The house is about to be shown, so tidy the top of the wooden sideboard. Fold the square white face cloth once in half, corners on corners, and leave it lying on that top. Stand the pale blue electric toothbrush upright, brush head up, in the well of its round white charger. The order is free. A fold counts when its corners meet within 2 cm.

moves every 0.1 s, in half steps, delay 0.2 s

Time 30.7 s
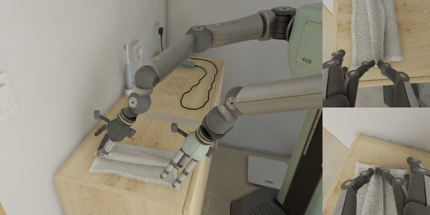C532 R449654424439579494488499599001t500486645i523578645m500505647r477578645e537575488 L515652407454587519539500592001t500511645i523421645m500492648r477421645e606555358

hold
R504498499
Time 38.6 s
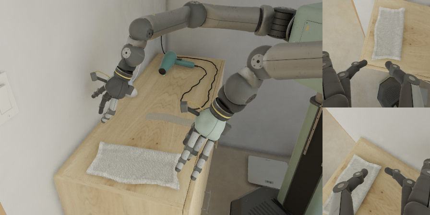C532 R452627441452586481464500593039t500471645i523603629m500528647r477601631e533559511 L519622392449586507514500599042t500531645i523397629m500471647r477397629e618537351

done
